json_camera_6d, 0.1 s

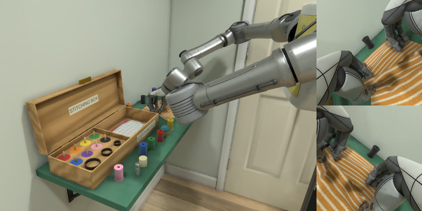R 67 -14 1268, -4 93 37, -92 -18 35, 46, tips 14 21 134, 24 81 135, 7 85 135, -11 84 132. L 3 31 1164, -2 91 42, 76 29 -58, 0, tips 18 -48 131, 25 -63 135, 6 -62 133, -11 -59 131. Base. Camera 498, 3 -92 -39
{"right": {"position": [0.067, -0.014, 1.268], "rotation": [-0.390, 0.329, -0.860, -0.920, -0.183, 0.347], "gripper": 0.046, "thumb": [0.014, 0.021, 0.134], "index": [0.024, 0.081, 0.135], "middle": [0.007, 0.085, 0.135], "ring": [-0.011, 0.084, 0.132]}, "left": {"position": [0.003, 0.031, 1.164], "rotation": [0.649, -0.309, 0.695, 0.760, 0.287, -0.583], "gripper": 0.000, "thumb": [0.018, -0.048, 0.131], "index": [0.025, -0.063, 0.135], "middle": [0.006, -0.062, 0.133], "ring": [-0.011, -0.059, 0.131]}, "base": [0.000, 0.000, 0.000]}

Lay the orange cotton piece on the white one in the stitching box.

{"right": {"position": [0.066, -0.011, 1.270], "rotation": [-0.390, 0.328, -0.861, -0.920, -0.184, 0.347], "gripper": 0.013, "thumb": [0.016, 0.044, 0.129], "index": [0.023, 0.068, 0.133], "middle": [0.007, 0.074, 0.133], "ring": [-0.011, 0.078, 0.132]}, "left": {"position": [0.002, 0.033, 1.165], "rotation": [0.649, -0.307, 0.696, 0.761, 0.283, -0.584], "gripper": 0.000, "thumb": [0.019, -0.061, 0.125], "index": [0.023, -0.052, 0.131], "middle": [0.006, -0.059, 0.132], "ring": [-0.011, -0.059, 0.131]}, "base": [0.000, 0.000, 0.000]}
